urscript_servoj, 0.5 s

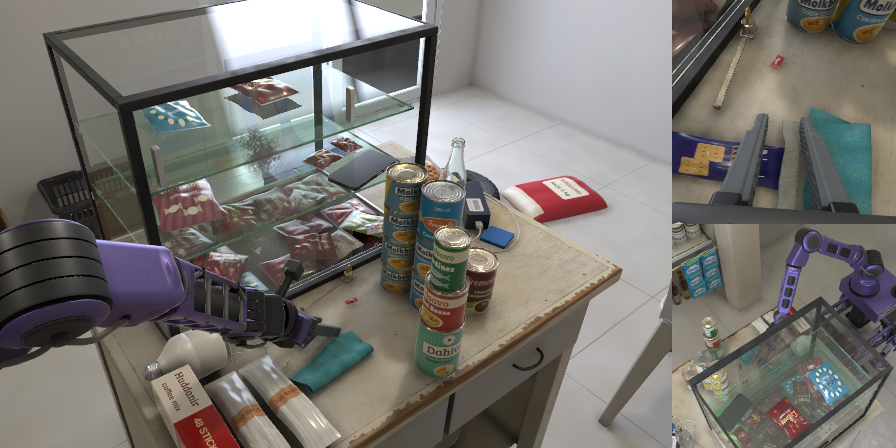R joints -145 -54 -141 103 21 -15 119, 685 -1 810, 72 18 -67, 28 -96 4, 31. Torso joints 54. Camera 260 -613 1550, 49 66 -57, 80 -59 0
servoj([-2.5363, -0.9489, -2.4610, 1.8050, 0.3627, -0.2545, 2.0780])
rq_move(156)
set_torso([0.054])

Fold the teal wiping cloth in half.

servoj([-2.5347, -0.9622, -2.4591, 1.8019, 0.3571, -0.2612, 2.0745])
